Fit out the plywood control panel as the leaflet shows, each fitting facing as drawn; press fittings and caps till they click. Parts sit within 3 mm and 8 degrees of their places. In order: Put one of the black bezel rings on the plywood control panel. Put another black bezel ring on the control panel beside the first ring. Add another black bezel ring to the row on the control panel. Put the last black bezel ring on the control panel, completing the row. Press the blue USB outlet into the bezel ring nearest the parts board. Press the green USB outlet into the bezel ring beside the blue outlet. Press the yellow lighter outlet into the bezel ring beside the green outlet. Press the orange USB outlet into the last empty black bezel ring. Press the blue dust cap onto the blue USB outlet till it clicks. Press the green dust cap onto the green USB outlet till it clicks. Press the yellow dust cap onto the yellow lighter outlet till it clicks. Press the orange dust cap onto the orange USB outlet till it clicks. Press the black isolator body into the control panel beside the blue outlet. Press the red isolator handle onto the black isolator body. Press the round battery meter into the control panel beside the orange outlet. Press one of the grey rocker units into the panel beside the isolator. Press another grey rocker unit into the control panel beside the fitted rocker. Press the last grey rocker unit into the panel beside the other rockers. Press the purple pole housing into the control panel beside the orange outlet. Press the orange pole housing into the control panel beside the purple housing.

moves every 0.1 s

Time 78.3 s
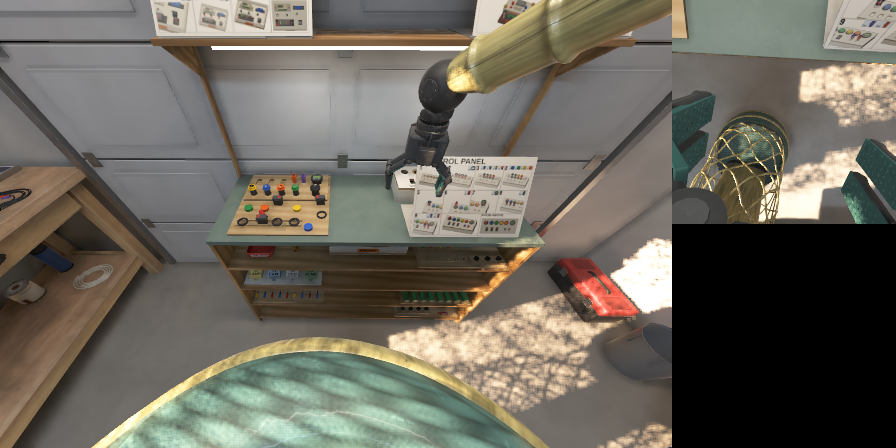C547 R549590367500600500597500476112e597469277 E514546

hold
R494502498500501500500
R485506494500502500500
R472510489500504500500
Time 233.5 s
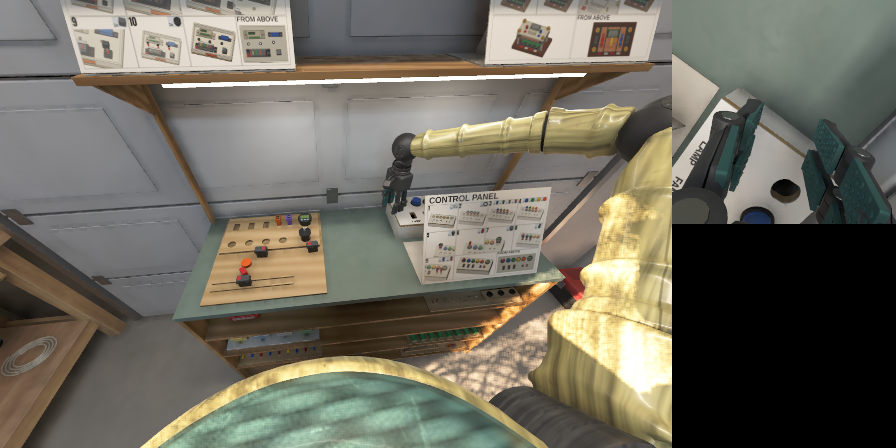C545 R551638417501600500451500587047e631536336 E490544

R447502481499489501500e475493517
R447503481500489501500e474494517
R447502481500489500500e472494517
R446502480500488500500e470496518
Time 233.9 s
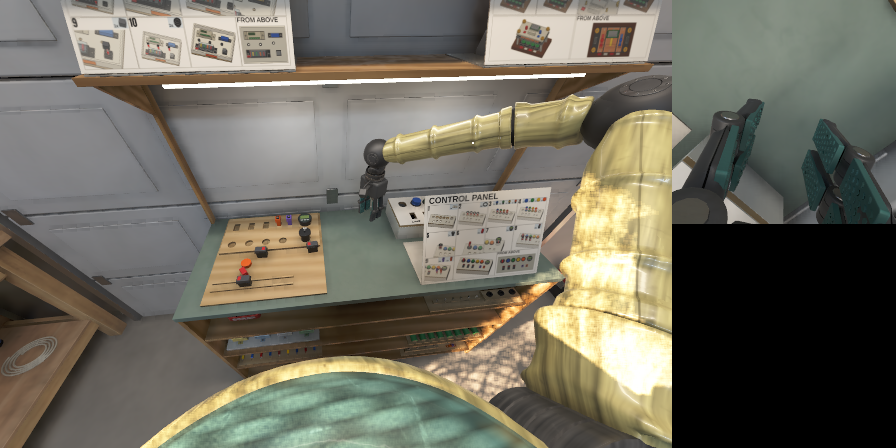C545 R528640409501600500437500578047e619533344 E490544

R447503481500489501500e470497517
R447503481500489501500e467497517
R448503481500489500500e465497517
R447503481500489500500e463498517
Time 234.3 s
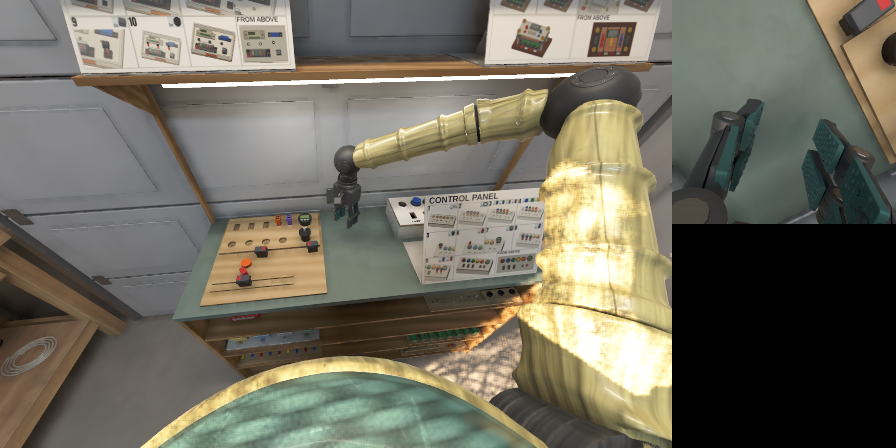C545 R508641402501600500426500567047e604531352 E490544

R447503481500489501500e462499516
R447504481500489501500e461500515
R448504481500489501500e459501514
R447504480500489500500e458502513
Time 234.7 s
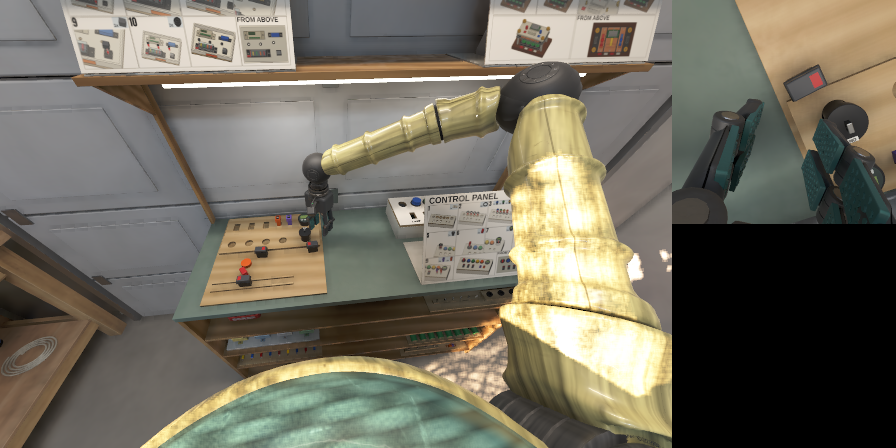C545 R482642393500600500415500552047e586531359 E490544

R447504480500489500500e457503512
R447504481500489501500e456504511
R447504482500489501500e456504509
R448505481500489501500e455507508
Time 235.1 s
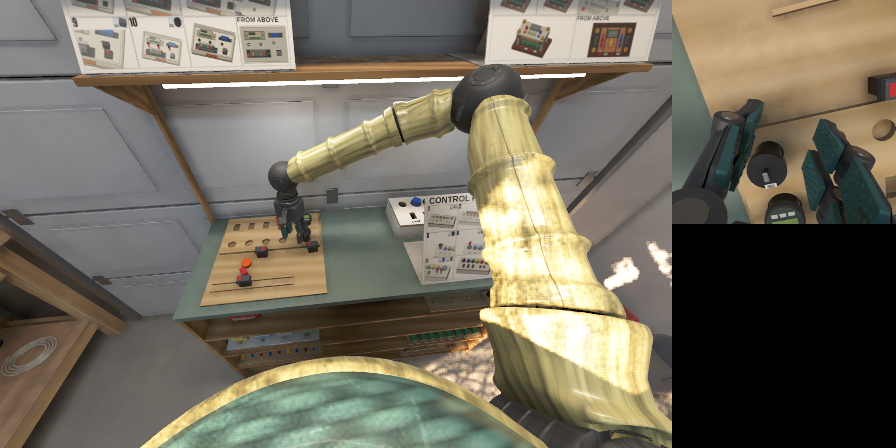C545 R462644386500600500408500539047e567532364 E490544

R448506480500489500500e454509507
R447505480500489500500e453509505
R447506481500489501500e453509503
R448507481500489501500e454510501
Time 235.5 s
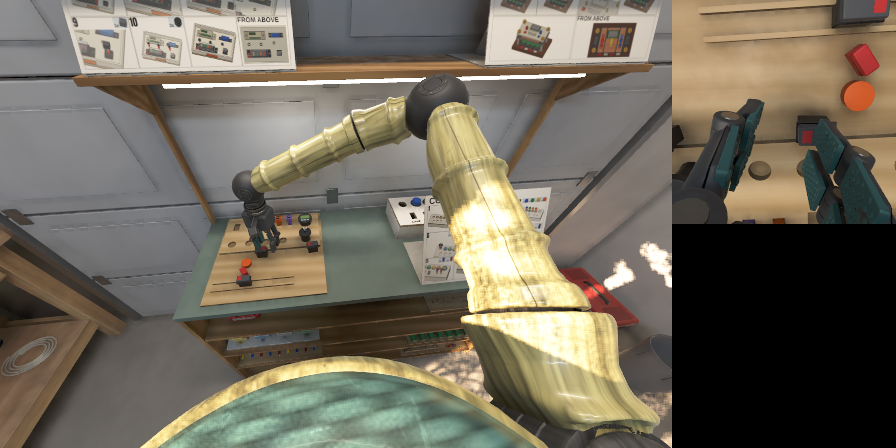C545 R439647378501600500403501523047e546536366 E490544

R451507482500489501500e455512500
R455509484500490501500e459513499
R466509488500493501500e469510498
R479508492500495501500e480509499
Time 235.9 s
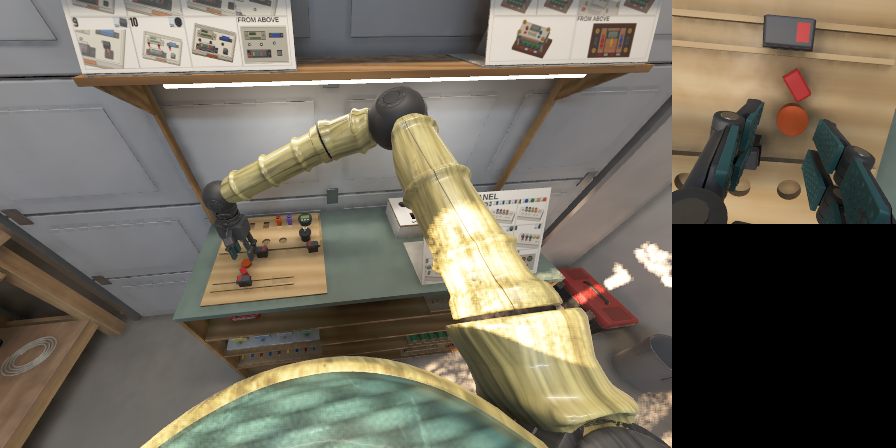C545 R419651371500600499400500508047e529541366 E490544

R491505497e492505500
Re498502500
R500500500
hold
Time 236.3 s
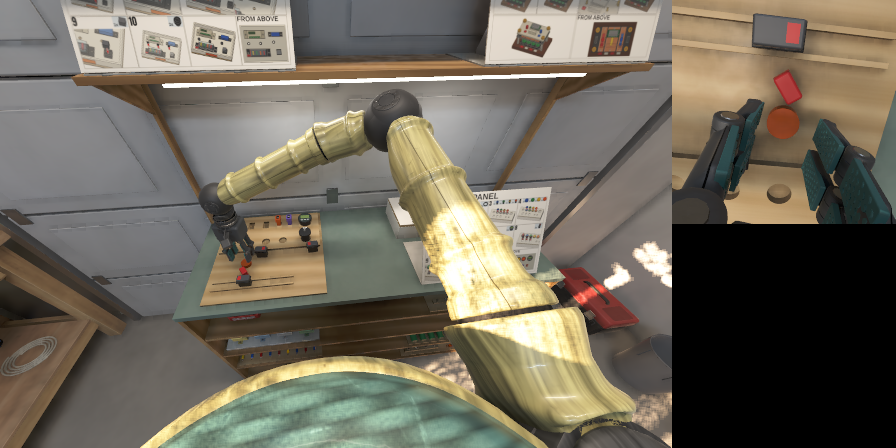C545 R418652371500600500400500507047e526542366 E490544

R500500500
R500508501
R500516501
R500521501e495514503
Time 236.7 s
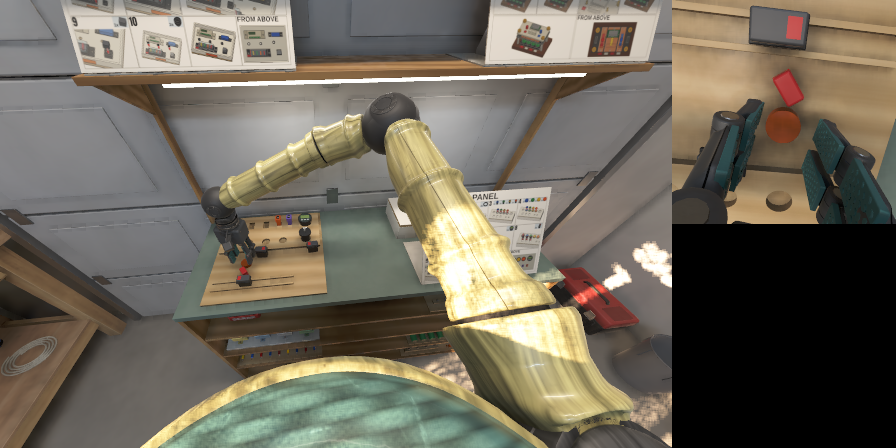C545 R418655371500600500400500507047e525544366 E490544

R500522501e495514503
R500518500501500500500e496511502
R500511500
R500505499
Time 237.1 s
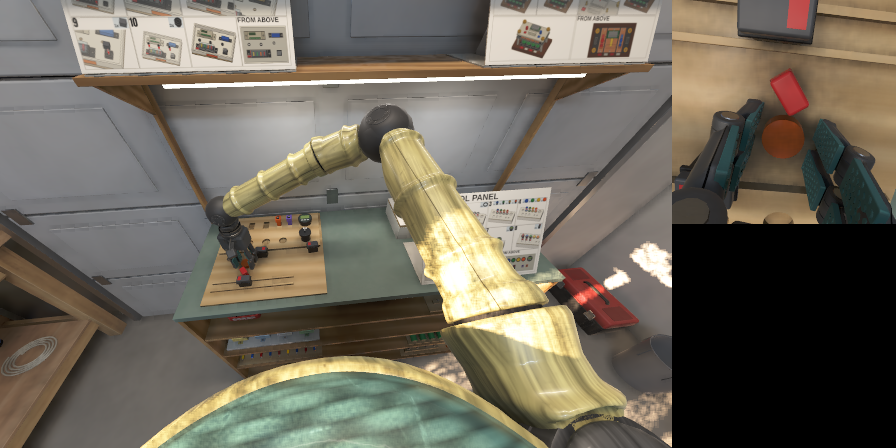C545 R418663371500600500400500507047e524549367 E490544

hold
hold
R500500500500500500476
hold
hold
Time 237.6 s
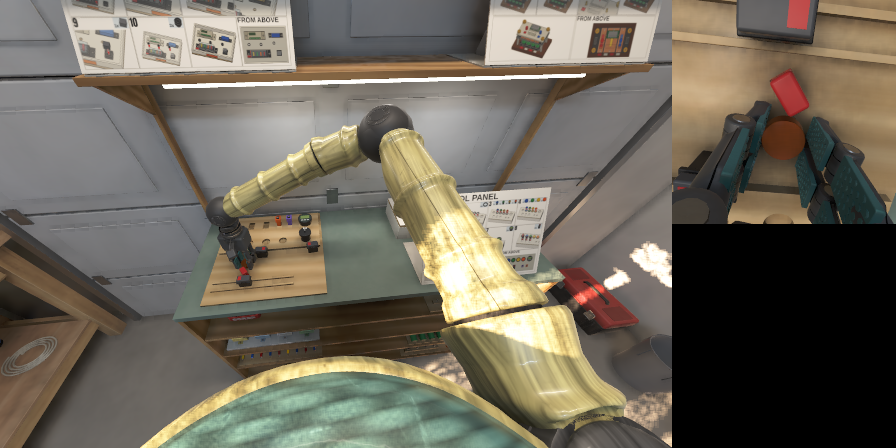C545 R418663371500600500400500507033e524549367 E490544

hold
R500498500
R500494500
R500489500
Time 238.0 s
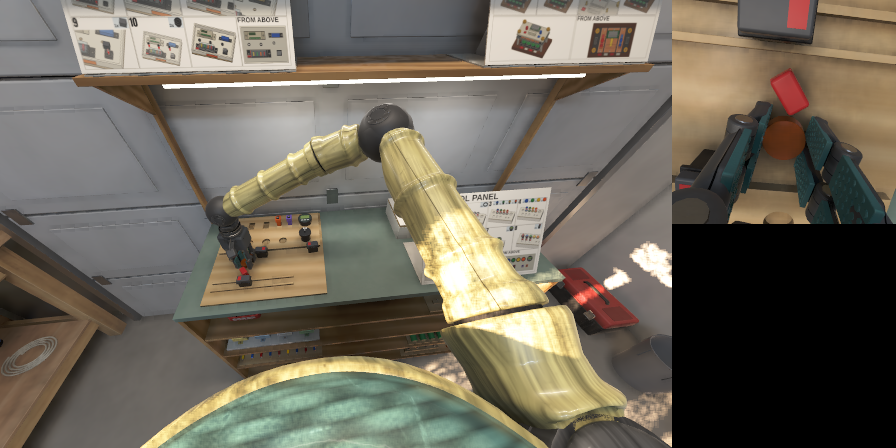C545 R418662371500600500400500507033e524549367 E490544

R501483500500501500500
R504476500500503500500
R511466503500505499500e517480498
R520461507499508499500
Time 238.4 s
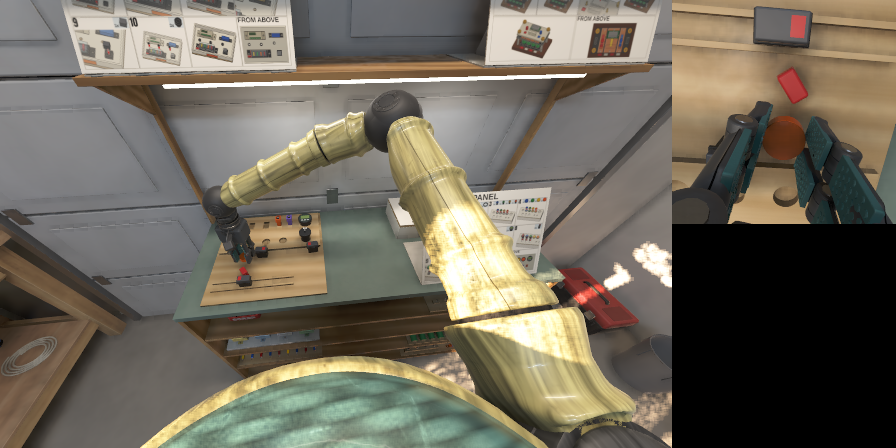C545 R420652372500600501401500511033e528542366 E490544

R533465511499509500500
R543475514500509500500e544479498
R549485516500510500500e547487499
R551491518499510499500e547492499
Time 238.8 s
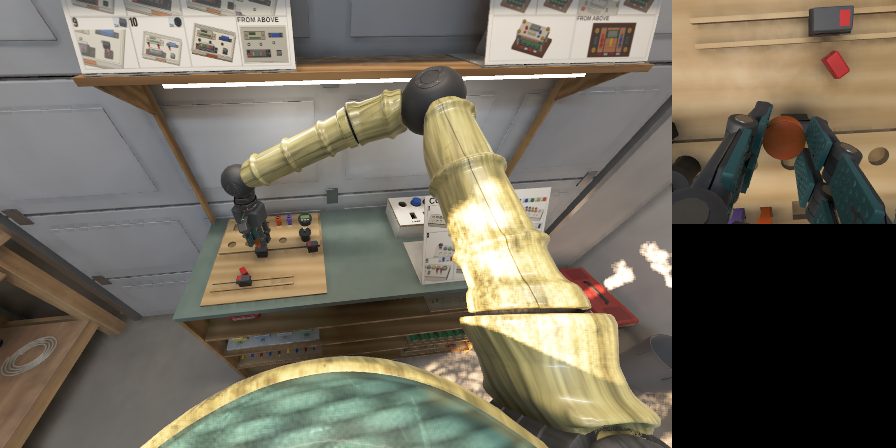C545 R437640377499600501403499525033e546533365 E490544

R551496518499510499500e546494498
R551499518500510499500e545494496
R552500517500509500500e545495494
R551500517500509500500e544497493
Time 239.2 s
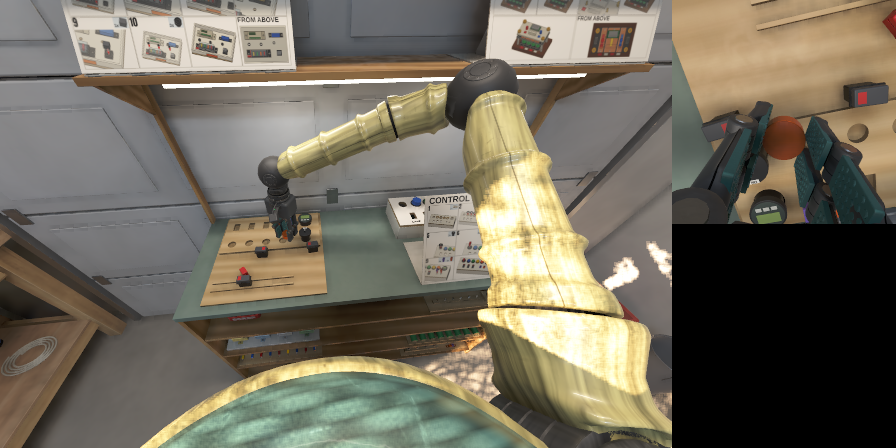C545 R459639385499600500408499539033e566530363 E490544

R551502518500510499500e543500493
R551502518500510499500
R551502517500509499500
R551501517500509499500e541500488
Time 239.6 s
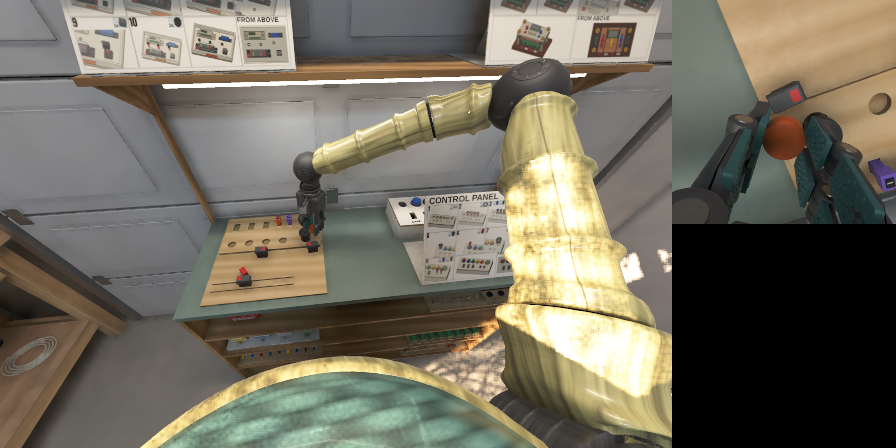C545 R482640392500600500414500552033e584530359 E490544

R551501517500510500500e541505488
R551501518500510500500e540503486
R551500518500509499500e539503485
R551500517500509499500e536504485
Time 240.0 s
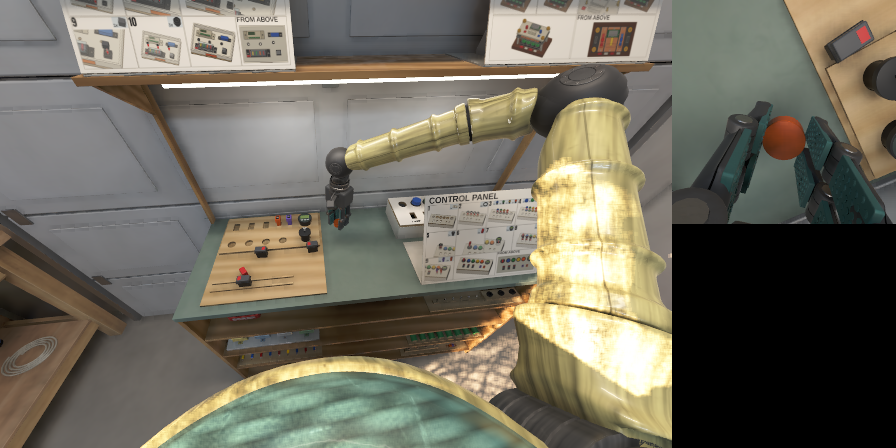C545 R504641399500600500423500563033e602531353 E490544

R550500517500510499500e535504484
R550499517500510500500e533504483
R551498517500509500500e532503482
R551498517500509499500e530505483
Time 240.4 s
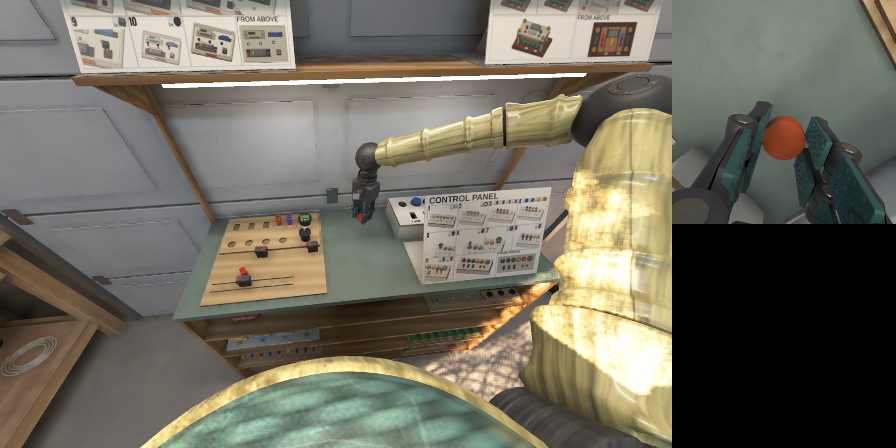C545 R526640407499600500433499574033e617533345 E490544

R551498517500510499500e529507483
R550497518500510499500e527506483
R550497518500509499500e525506483
R551496517500509499500e523506483
